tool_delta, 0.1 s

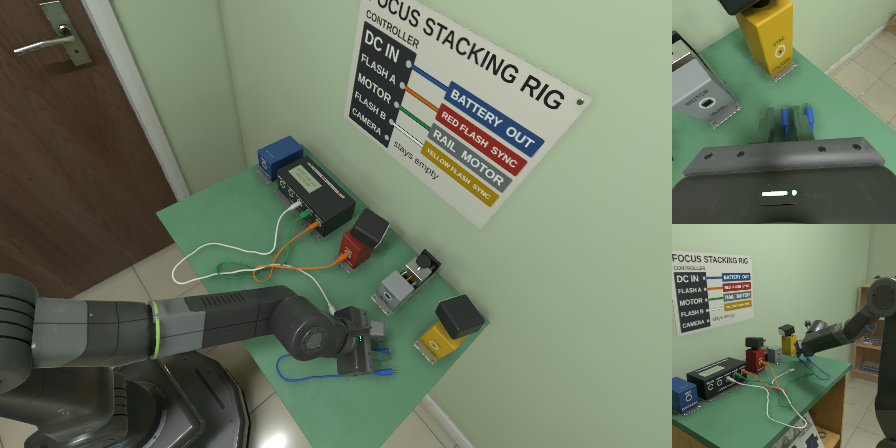R 163 664 159, 73 69 5, 6 0 -100, 25. Base. Camera 701, 9 82 56, 99 -10 0

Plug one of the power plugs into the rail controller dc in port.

R490500511500500500500 B500500500
